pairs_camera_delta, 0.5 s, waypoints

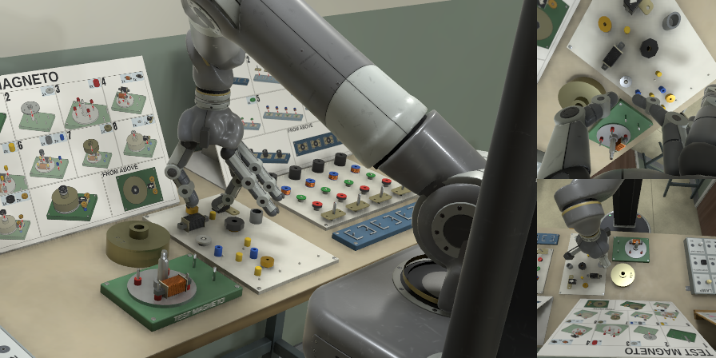R -110 34 1590, -8 92 39, 99 13 -8, 23, tips 0 -26 175, 30 123 158, 0 20 176, -30 121 160. Camera 778, 11 -91 -40

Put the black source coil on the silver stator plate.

position x=+21 y=-29 z=+140 rotation rx=-3.6 ry=+31.7 rz=+14.0 grip=+9 thumb thumb_x=+0 thumb_y=-2 thumb_z=+1 index index_x=+0 index_y=+1 index_z=-1 middle middle_x=+0 middle_y=+6 middle_z=+2 ring ring_x=+0 ring_y=+4 ring_z=-3
